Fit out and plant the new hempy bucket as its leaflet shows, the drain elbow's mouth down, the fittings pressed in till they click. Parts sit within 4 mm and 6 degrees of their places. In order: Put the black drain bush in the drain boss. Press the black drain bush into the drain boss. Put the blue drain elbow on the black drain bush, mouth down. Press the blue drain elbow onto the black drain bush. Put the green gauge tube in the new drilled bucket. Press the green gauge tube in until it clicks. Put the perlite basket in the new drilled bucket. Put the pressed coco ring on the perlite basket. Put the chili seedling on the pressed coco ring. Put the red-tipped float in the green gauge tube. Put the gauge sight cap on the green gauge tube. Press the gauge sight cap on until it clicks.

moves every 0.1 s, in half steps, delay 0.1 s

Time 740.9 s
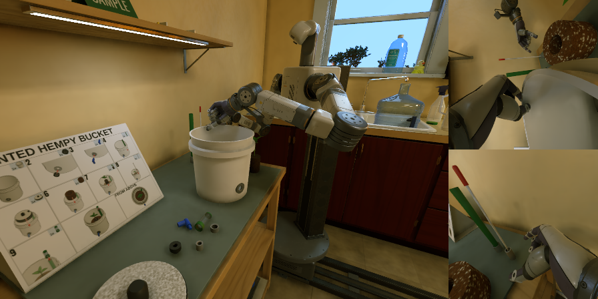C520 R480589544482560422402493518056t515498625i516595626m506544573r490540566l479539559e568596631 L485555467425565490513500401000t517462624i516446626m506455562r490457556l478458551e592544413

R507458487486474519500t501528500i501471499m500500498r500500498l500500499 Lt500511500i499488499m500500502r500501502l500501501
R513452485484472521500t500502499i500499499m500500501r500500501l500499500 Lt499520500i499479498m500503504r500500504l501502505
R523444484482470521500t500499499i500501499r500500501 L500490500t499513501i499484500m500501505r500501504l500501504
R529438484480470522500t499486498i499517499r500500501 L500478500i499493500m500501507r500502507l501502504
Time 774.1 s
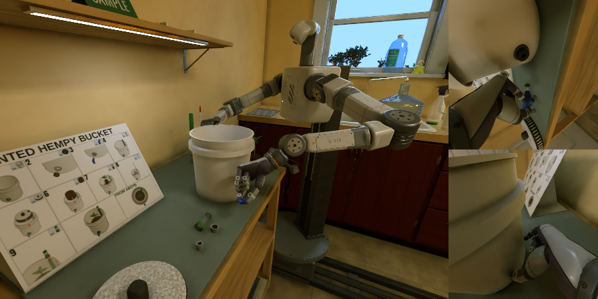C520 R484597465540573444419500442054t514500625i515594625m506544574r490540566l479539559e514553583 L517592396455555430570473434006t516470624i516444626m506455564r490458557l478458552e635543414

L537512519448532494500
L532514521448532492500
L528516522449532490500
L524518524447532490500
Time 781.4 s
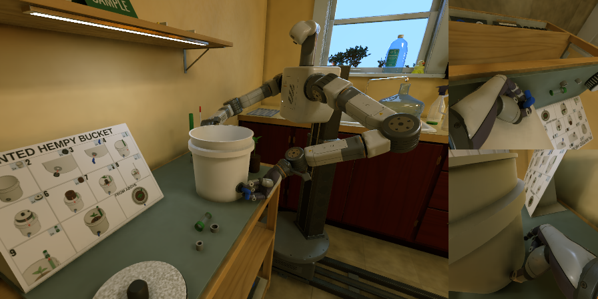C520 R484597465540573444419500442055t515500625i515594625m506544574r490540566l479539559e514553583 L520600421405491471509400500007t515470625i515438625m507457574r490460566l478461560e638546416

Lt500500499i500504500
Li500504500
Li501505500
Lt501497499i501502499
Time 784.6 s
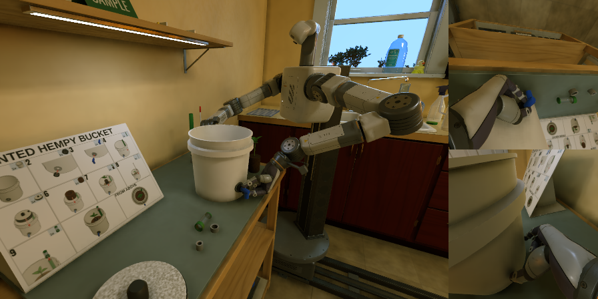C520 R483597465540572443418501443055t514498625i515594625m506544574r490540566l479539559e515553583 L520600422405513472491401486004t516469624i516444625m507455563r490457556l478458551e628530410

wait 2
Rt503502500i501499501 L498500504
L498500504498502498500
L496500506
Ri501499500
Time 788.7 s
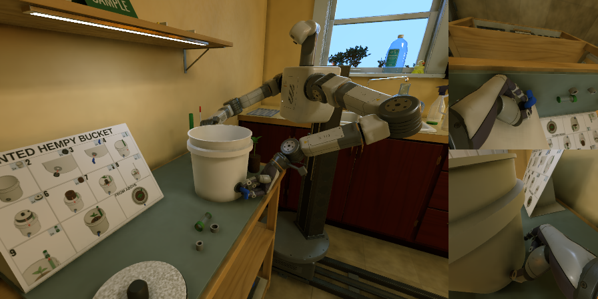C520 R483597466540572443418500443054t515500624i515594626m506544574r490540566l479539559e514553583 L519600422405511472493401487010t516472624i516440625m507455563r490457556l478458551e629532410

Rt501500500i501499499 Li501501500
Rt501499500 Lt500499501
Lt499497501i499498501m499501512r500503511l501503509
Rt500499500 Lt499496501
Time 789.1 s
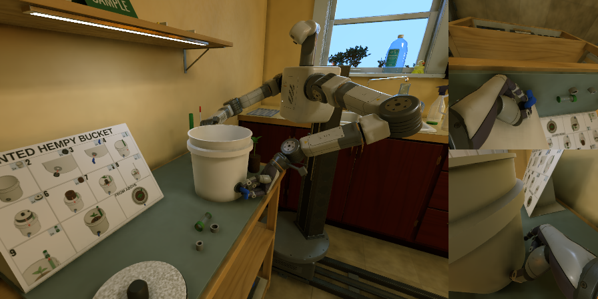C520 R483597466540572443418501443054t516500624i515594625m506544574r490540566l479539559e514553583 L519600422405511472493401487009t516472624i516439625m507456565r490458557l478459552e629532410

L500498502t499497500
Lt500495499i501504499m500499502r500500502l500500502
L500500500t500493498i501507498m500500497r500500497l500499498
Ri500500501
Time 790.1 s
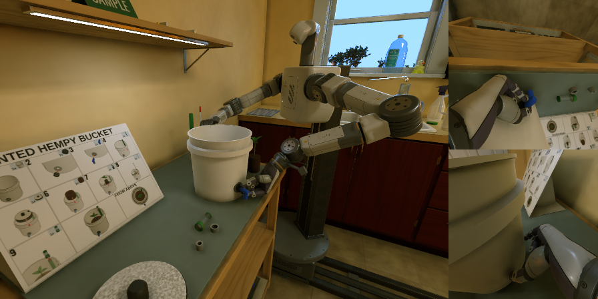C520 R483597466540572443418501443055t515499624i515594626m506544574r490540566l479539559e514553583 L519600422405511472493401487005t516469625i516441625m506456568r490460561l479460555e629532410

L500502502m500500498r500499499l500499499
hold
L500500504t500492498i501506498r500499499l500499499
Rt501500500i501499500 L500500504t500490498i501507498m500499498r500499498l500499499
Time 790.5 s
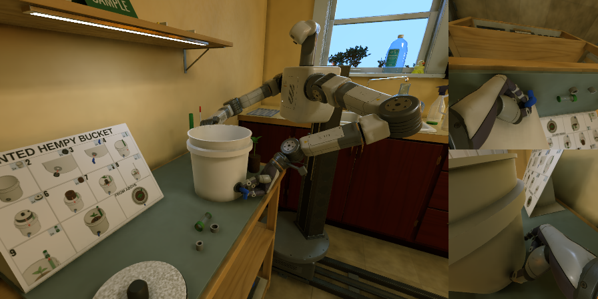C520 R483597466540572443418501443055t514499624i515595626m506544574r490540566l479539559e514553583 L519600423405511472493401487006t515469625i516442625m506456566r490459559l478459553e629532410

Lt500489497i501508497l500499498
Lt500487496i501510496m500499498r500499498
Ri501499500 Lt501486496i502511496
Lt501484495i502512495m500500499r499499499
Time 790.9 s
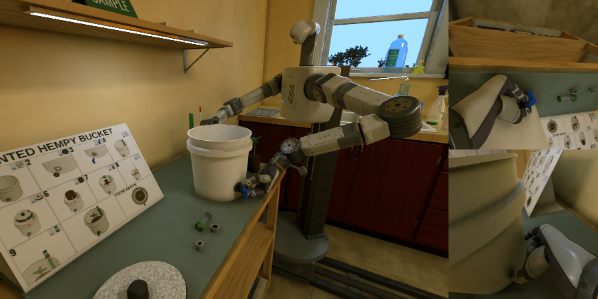C520 R483597466540572443418501443055t514499624i515595625m506544574r490540566l479539559e514553583 L519600423405511472493401487006t515469625i516442625m506455564r490458557l478458551e629532410

hold
Rt502501501 Lm500500499
R500500496504500504500 L498500500498500498500
R499500492509498509500 L498500502
R497500490515494513500i501499500 L496500504
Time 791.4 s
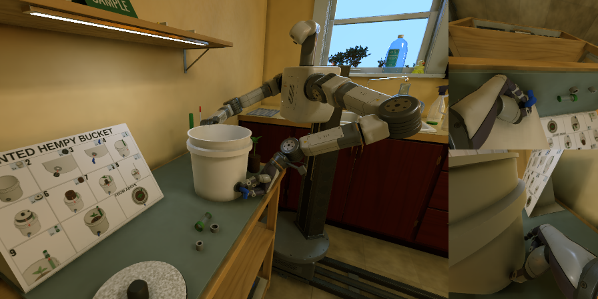C520 R482597466538575445418500443056t515498625i515594625m506544574r490540566l479539559e514552582 L519599423405511472492401488006t516469624i516441625m506455563r489457556l478458551e629532410

R497500490517494513500t502502500
R499500492513496511500 L496500504500502500500
Rt502503500 L498500504
hold
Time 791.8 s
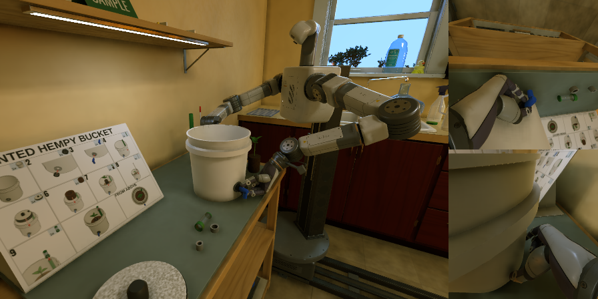C520 R481597465534582453420499440056t515499624i515595625m506544574r490540566l479539559e514548579 L518600424405511472492401488006t516469625i516441625m506455563r489457556l478458551e629533410

hold
hold
R502502494502498500500i501498501 L498500504
R500502494504498500500 L496500504500502498500
R500502494506498502500 L496500506
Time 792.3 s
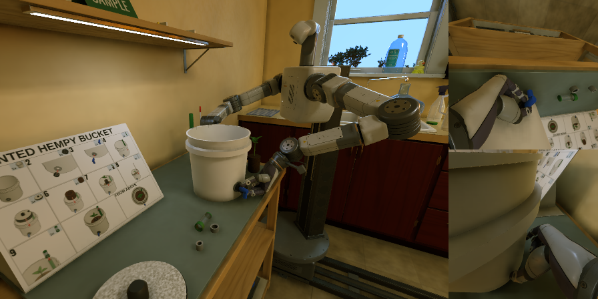C520 R481597465534582454420500440056t515499624i515595625m506544574r490540566l479539559e514548578 L518600424405511472492401488006t516469625i516442625m506455563r489457556l478458551e628534410

R503502492506498502500 L494500505
Rt503503500i502497501
hold
hold
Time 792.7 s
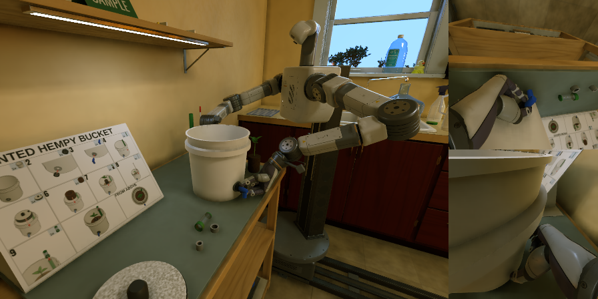C520 R480597465533584457420500439056t514499624i514596625m506544574r490540566l479539559e514546577 L518599424405511472492401489006t516469625i516442625m506455563r489457556l478458551e628534410

Ri502496501
hold
Rt504502501i502495501
hold
Ri502495501
Rt505503501
Ri502495501
hold
hold
Rt505504501
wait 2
R504504496
R502504498i503495500
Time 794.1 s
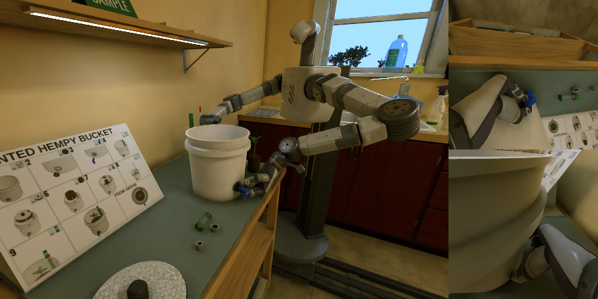C520 R480597465533584457421500439055t515499625i515595625m506544574r490540566l479539559e514546578 L518599424405511472492401489006t516469625i516442625m506455563r489457556l478458551e628534410

R502502498t505504500
R502502498
hold
Rt504505501i501495501
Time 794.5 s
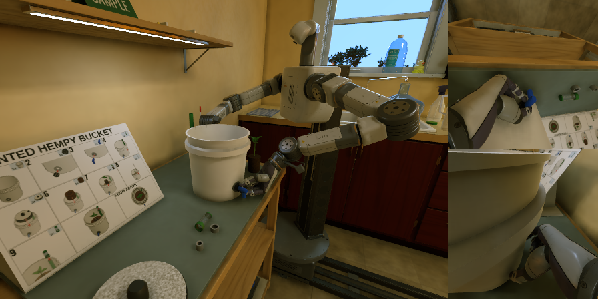C520 R480597466533584457421500439055t516499624i516594625m506544574r490540566l479539559e513547578 L518599424404511473491401488006t516469625i516441625m506455563r489457556l478458551e628534410

Rt503505501
hold
Ri500496501
Rt502506501 Lt500486496i502511496m500500501
Lt500493498i501504498m500502503r500500503l501502502
R502502496 Lt499500499i499497500m500501506r500501504l501502506
Lt498502500i498494501m500501506r501502506l501502507
Lt498503500i498493501m500500505r500501504
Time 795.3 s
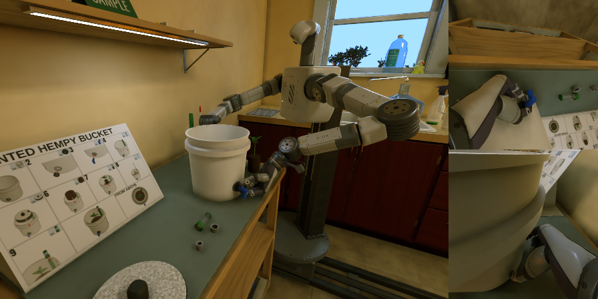C520 R480597466533584457421500439054t516500625i516594625m506544574r490540566l479539559e513547578 L518599425404512473491401488007t517470624i516440625m506456568r490459561l479461556e628534410

Rt502504500i500496501 Li499494501m500500502r500500502l500500503
Lt497502500i500498500m500500502r500500502
Rt501503500 Lt496502500m500500502r500500502l500500501
Li500501499m500500502r500500502
Rt501502500 Lt495502501i500501500m500500502r500500502
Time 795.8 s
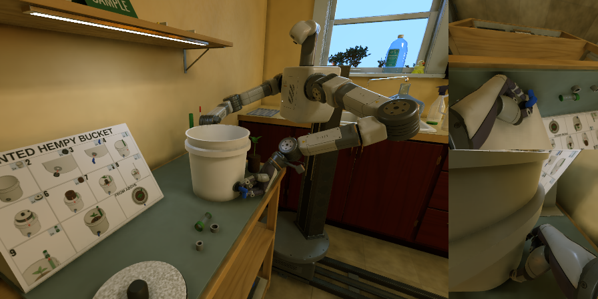C520 R480597465533584457421500439052t516501624i515593626m506544574r490540566l479539559e514547578 L518600424404512473491401488011t517471624i515434625m506456572r490459565l478461559e628534410

Lt495502500m500500502
Rt501501500i500498500 Lt494502500m500500502r500501501
hold
Rt501501501
Rt501500501 Lt494502500
hold
Ri502499500 L498496502
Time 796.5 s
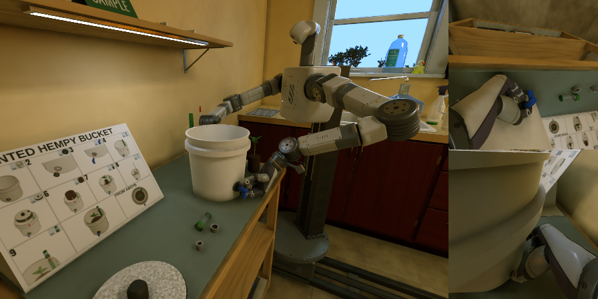C520 R480597465533584457421500439053t515500625i514593626m506544574r490540566l479539559e514547578 L518600424405512473491401488010t516471624i515435626m507457574r490460566l478461559e628534410

Rt502501500 L498494502
Ri501500500 L502492504
R502500498 L505490506
R500500498500498500500t502500500i501500501 L515490515
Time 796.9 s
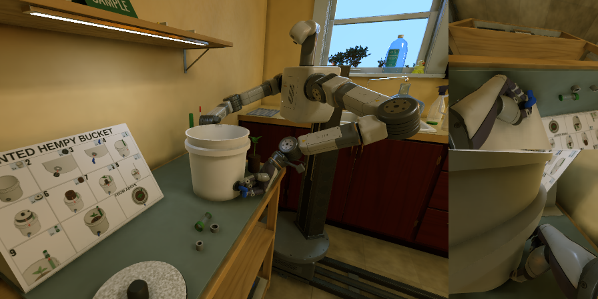C520 R480597465534584457421501439054t514500625i515593625m506544574r490540566l479539559e514547578 L518599425405512473491401488010t515471624i515435626m507457574r490460566l478461559e628532410

L522492524t495502501
Ri500501500 L524494524e518494501
R500498498 L525494514e529508508
R498498498500500502500 L529498494t503499500e551520516
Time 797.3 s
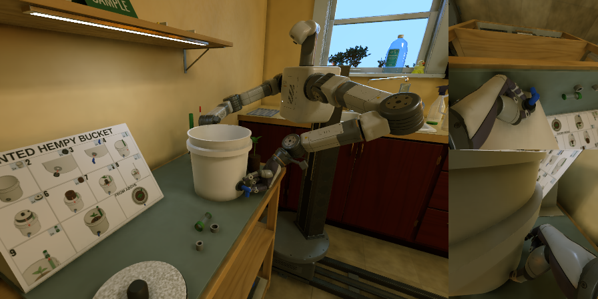C520 R480597465534584457421501438054t516499625i516594626m506544574r490540566l479539559e514547577 L523597429404512473491401488012t510473625i515435626m507457574r490460566l478461559e631531410

L532500475t505498500e566528525
L535500463498502502500t504498499e576528532
L533498459496502504500e571524534
L519496463489504509500e557536535
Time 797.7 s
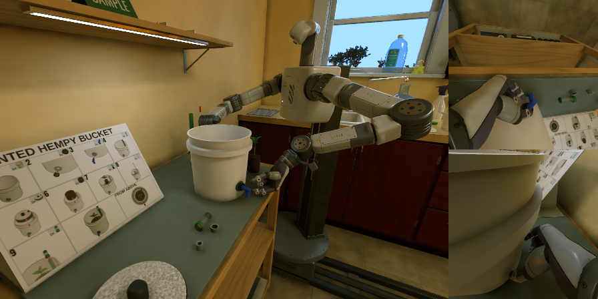C520 R480597465533584457421500438055t516499625i515594626m506544574r490540566l479539559e514547577 L530597423404511474492401489010t515471624i515435626m507457574r490460566l478461559e645536416

L503496468483508515500e545550536
L488494475478512520500e535562539
Rt499500500 L482496478474512524500e525564538
L481494484476510522500e514554531
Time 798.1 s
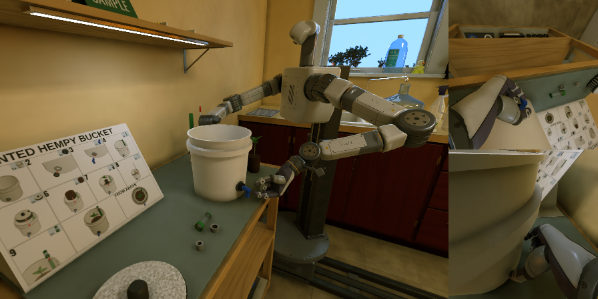C520 R480597465533584457421500438054t516500625i515594626m506544574r490540566l479539559e514547577 L528596417402494480505400504010t515471624i515435626m507457574r490460566l478461559e652547423

L485496487480510518500
L491498491487506511500
L494500496494504505500
L494498503
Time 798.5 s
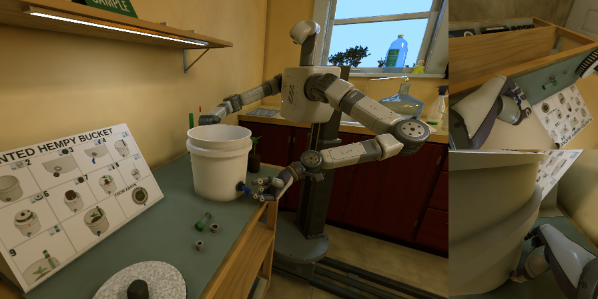C520 R480597465533584457421500438054t515500625i515594626m506544574r490540566l479539559e514547577 L526595415402484486514402514010t515471624i515435626m507457574r490460566l478461559e653553427

L493500507
L491500509
L491500509
L489500511
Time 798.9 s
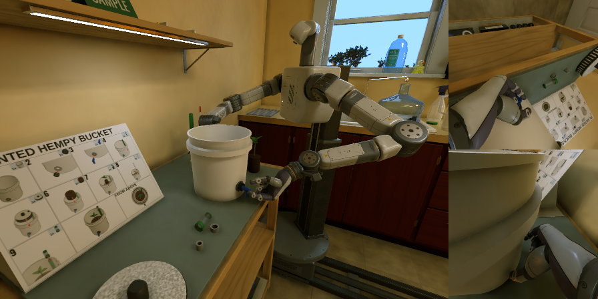C520 R480597465533584457421500438054t515500625i515594626m506544574r490540566l479539559e514547577 L524594417402484486515402514010t515471624i515435626m507457574r490460566l478461559e652554427

L491500511
R502500500 L493500509
R504500498 L493498507
hold
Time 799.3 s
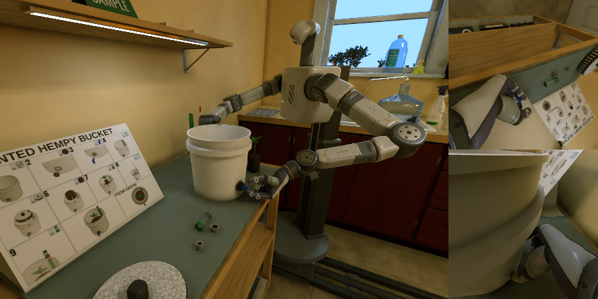C520 R480597465533584458421500438054t513500624i515594626m506544574r490540566l479539559e514547577 L523594419402484486515402514010t515471624i516436626m507457574r490460566l478461559e651555427

L498500504
Rt503500500
Li499499499
hold
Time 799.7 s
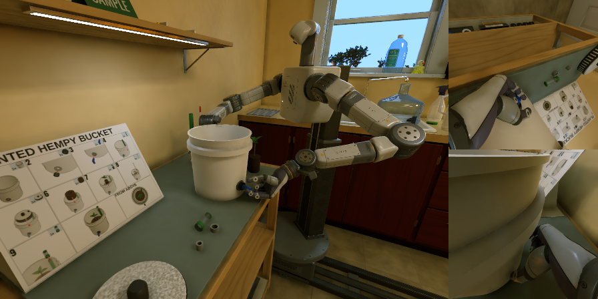C520 R480597465533584458422500438055t513499624i515594626m506544574r490540566l479539559e514547577 L523594419402484486514402514010t515471624i515436625m507456574r490460566l478461559e650556427

Rt504500500
hold
hold
Rt504501500 Li499500501
R496500502 L502500496
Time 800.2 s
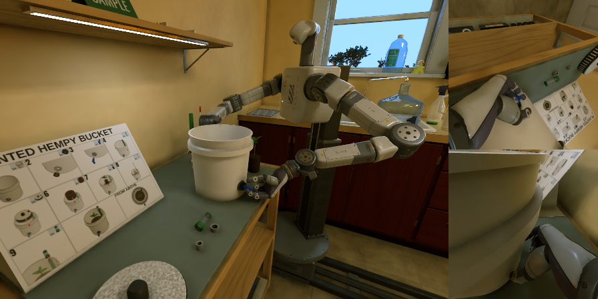C520 R480597465533584458422500438055t515499624i515594626m506544574r490540566l479539559e514547577 L523594419402484487515402514010t515471624i515435625m507456574r490460566l478461559e650556427

R489502507 L507500491i500501500
R485502511 L511500487i500501500
R483504513t499500500 L518502481
R487502511t498500500 L518500479
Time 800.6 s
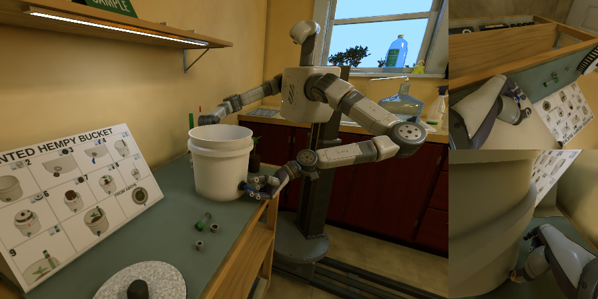C520 R478597466533584457421500438055t518499624i515594626m506544574r490540566l479539559e514547578 L524594417402484486515402514010t515471624i515435625m507456574r490460566l478461559e652554427

Rt497500500 L515500485
R498500502 L509500491
hold
hold
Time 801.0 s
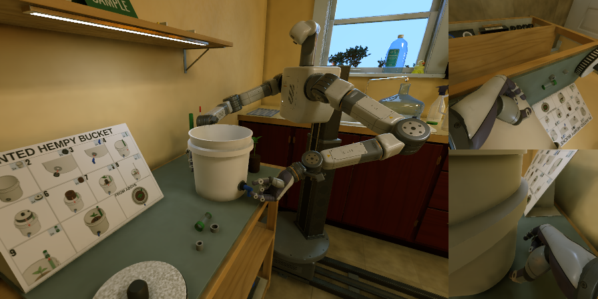C520 R477598467533584457421500438055t515499624i515594626m506544574r490540566l479539559e514547578 L527594414402484487515402514010t515471624i515435626m507456574r490460566l478461559e654552427

hold
L504500500
L508500501498500500500
R506498497 L515502507
R511498493500498500500 L519502514498498500500
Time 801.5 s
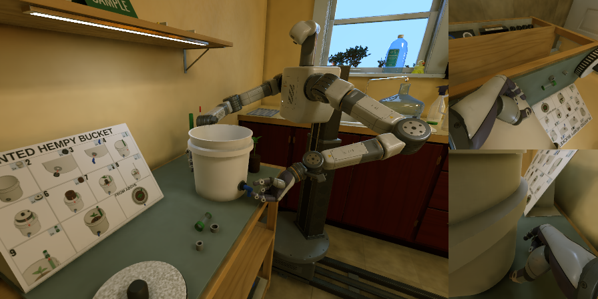C520 R477598467533584457421500438055t515499624i515594626m506544574r490540566l479539559e514547578 L528595415402484487514402514010t515471624i515435626m507456574r490460566l478461559e655552428

R515498491500496500500 L517502515498498498500
R515498491 L511502515
R515498489500498500500 L505502510
R513498491500498500500 L500502506
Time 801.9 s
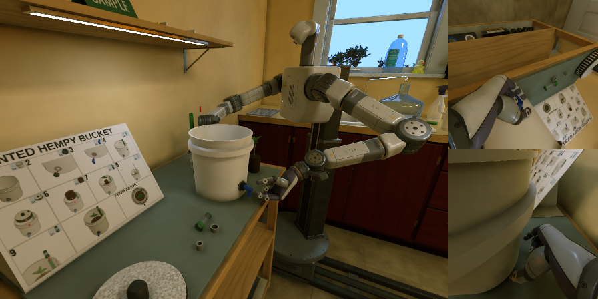C520 R480597466534584458422500437055t515499624i515594626m506544574r490540566l479539559e514547577 L531595418402484486513402515010t515471624i515435626m507456574r490460566l478461559e658553430

R508498495 L496500504
L491500507
L489500509
L489500509
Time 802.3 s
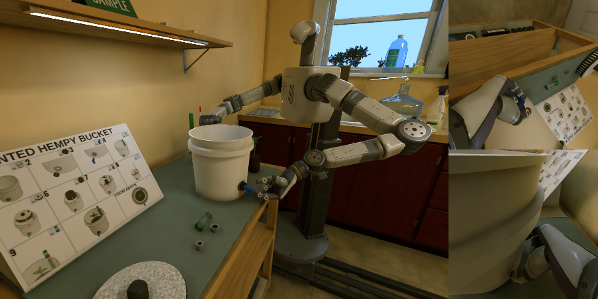C520 R481597465534584458423500436055t514499624i515594626m506544574r490540566l479539559e514547577 L530595419402484486513402515010t515471624i515435626m507456574r490460566l478461559e657554430

L489498509
L491498509
R502500498 L493498509
R504500496t503500501 L493498507
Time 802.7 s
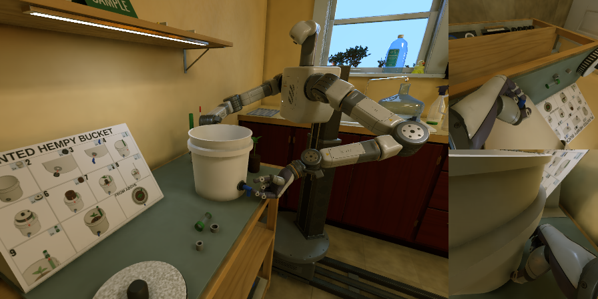C520 R481597465534584458423500436055t513499624i515594625m506544574r490540566l479539559e514547577 L528595420402485486513402516010t515471624i515436625m507456574r490460566l478461559e655555430

R506500495 L493498507
hold
Rt505501500 Li499499500
Rt506502500
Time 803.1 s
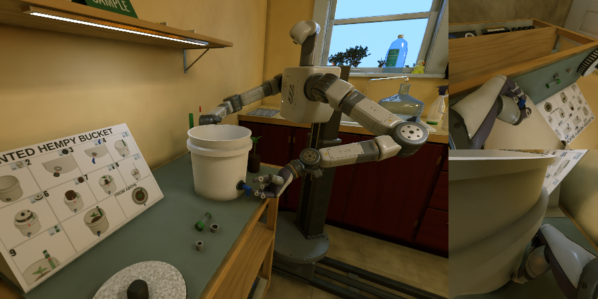C520 R481597465534584459423500436057t512498624i514596625m506544574r490540566l479539559e514547577 L528595421402485485513402516010t515471624i516436625m507456574r490460566l478461559e655555430

hold
Rt507502501i502497501 Li498498500
Ri502497500
Rt508502501
Rt508503501 L496496506
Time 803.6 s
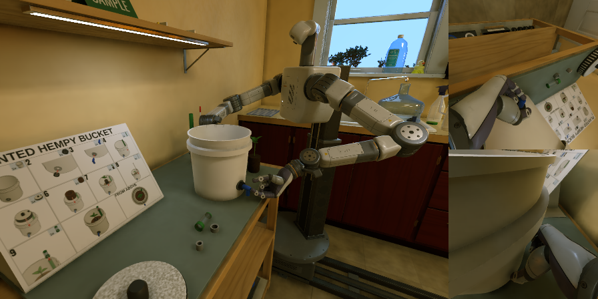C520 R481597465534584459423500436057t513498624i515595625m506544574r490540566l479539559e514547577 L528595421402485485513402516010t515471624i515436625m507456574r490460566l478461559e655555430

R509498493i502497501
R511498491t508504501 L493496507
Ri502496501 L491496509
R513498489t509504500 L491496511
R515498487i502495501 L489494513i498497501e496510502
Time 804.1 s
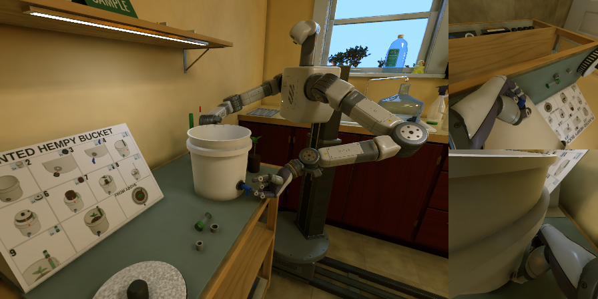C520 R481597465534585459423500436057t513498624i514596625m506544574r490540566l479539559e514547577 L527595421402485485512402516010t515471624i516436625m507456574r490460566l478461559e654556429

R517498485t510504501e501492492 L489494515
R519496486t511505501e500494494 L489494515
R519496484i504494502e501494490 L487492515
R522498482t513505501e505504490 L485492515
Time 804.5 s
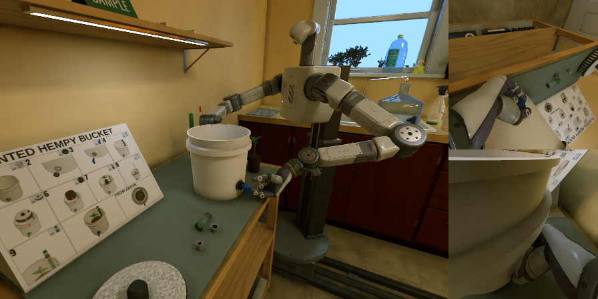C520 R481597465533585459422500437057t511498624i513597625m506544574r490540566l479539559e513546577 L527595422402486484512402516009t515471624i516436625m507456574r490460566l478461559e654557430

R524498480t514505501i505492502e505502488 L485492517i497496501
R526498480t515505501 L484492519
R528496478i505490502 L484490519i496495501
R530496476t516506501i506489502 L482490521
